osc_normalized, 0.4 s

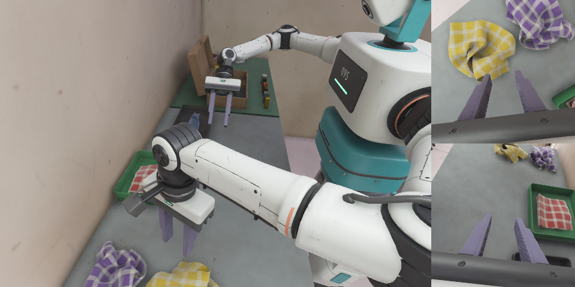R 468 -129 175, 1 74 -68, 100 0 1, 45. L 503 334 146, 5 0 -100, 90 -44 5, 45. Base. Camera 408 623 624, 7 -81 -58, -99 -12 4

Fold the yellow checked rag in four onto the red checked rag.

[-0.053, -0.055, 0.014, 0.275, 0.018, 0.006, 0.22, -0.121, 0.370, 0.031, 0.005, 0.054, -0.170, 0.24, 0.000, 0.000, 0.000]
